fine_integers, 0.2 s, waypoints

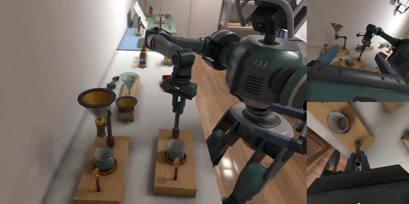R 377 -41 185, 0 0 -100, 53 -85 0, 16. L 332 283 345, 40 -92 -7, -91 -40 6, 110. Base. Camera 796 559 669, -39 -75 -53, -90 44 3
37742,-4094,18549,-30182,-8693,63,1556,33186,28321,34454,15807,-9762,14211,11000,0,0,0

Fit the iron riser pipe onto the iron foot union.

37659,-4058,18849,-30244,-8568,253,3356,33136,28314,34441,15803,-9763,14215,11000,-21,-1,-2
